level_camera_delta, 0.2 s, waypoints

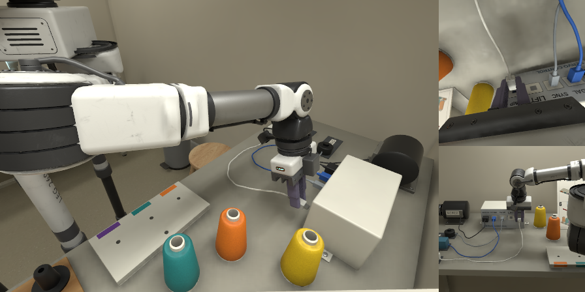R 180 366 335, 21 96 -20, 69 0 73, 17. Base. Camera 436, 1 56 83, 100 -1 0

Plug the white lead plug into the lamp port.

R501500499500500500483 B500500500
